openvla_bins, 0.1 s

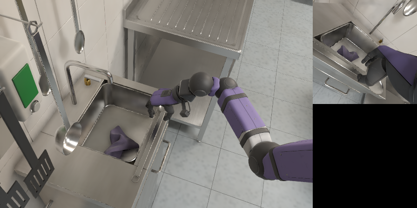R 7 42 1058, -9 62 78, -94 -31 15, 34, tips 15 21 122, 24 71 123, 6 70 123, -9 32 78, -19 32 70. Base. Camera 1819, 8 -62 -78

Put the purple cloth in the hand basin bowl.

129 128 129 129 127 128 70 127 123 130 129 133 129 129 133 130 128 129 130 128 128 130 128 128 128
